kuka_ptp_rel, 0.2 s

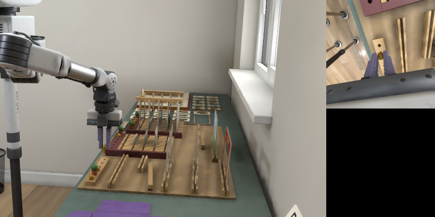R joints 79 105 -100 144 -90 72 -26, 527 -51 78, 0 -1 -100, 100 -1 0, 14. Torso joints 606. Base. Camera 816 -1447 526, -6 97 -22, 100 7 3

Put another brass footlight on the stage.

PTP_REL {A1 -9.29, A2 -0.44, A3 0.56, A4 0.19, A5 0.16, A6 0.73, A7 9.56}
GRIP(0.0)
